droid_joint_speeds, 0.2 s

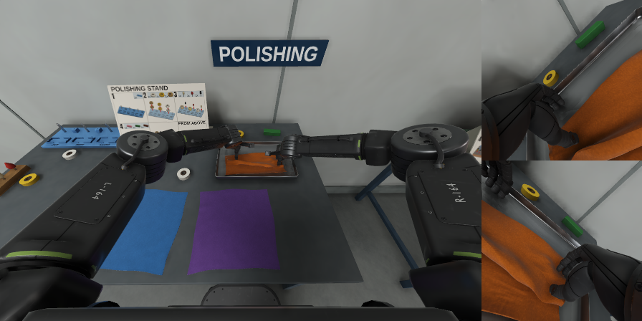R joints 91 32 -122 85 49 -47 86, 623 -173 18, 0 0 -100, 99 -11 0, 25, tips 13 21 104, 18 58 105, 4 60 105, -11 54 102, -23 56 92. L joints 82 6 -112 54 61 -46 67, 675 18 18, 0 0 -100, -100 4 0, 54, tips 13 -6 105, 18 -73 105, 3 -72 105, -11 -73 102, -23 -75 92. Torso joints 747. Base. Head 0 48. Camera 132 -1 565, 67 0 -74, 0 -100 0

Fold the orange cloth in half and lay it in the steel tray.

[-0.03, -0.08, 0.02, -0.19, 0.11, 0.08, -0.16, 0.70, 0.000, 0.000, 0.000, 0.000, 0.000, 0.000, 0.000, 0.000, 0.000, 0.000, -0.006, 0.000, 0.000, 0.000, 0.000, -0.07, -0.13, 0.07, -0.38, 0.15, 0.08, -0.31, 0.35, 0.000, 0.000, 0.000, 0.000, 0.000, 0.000, 0.000, 0.000, 0.000, 0.000, 0.000, 0.000, 0.000, 0.000, 0.000, 0.000, 0.000, 0.000, 0.00, 0.00, 0.00]
